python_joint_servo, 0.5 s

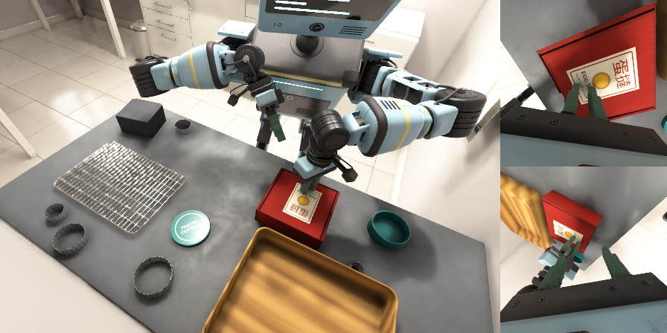R joints 129 35 -66 130 81 -77 -13, 441 -20 168, 36 53 -76, -83 -19 -53, 66. L joints 145 25 -101 98 -74 85 113, 524 91 68, 1 0 -100, 69 -73 0, 18. Torso joints 247. Base. Camera 982 3 628, -65 -12 -75, -24 97 6
right.servo_j([2.244, 0.616, -1.156, 2.274, 1.420, -1.345, -0.235])
right.gripper.move(0.066)
left.servo_j([2.533, 0.444, -1.771, 1.707, -1.296, 1.478, 1.978])
left.gripper.move(0.018)
torso.move(0.247)
base.move(0.000, 0.000, 0.000)

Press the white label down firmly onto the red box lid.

left.servo_j([2.655, 0.423, -1.710, 1.612, -1.166, 1.607, 1.924])
left.gripper.move(0.066)
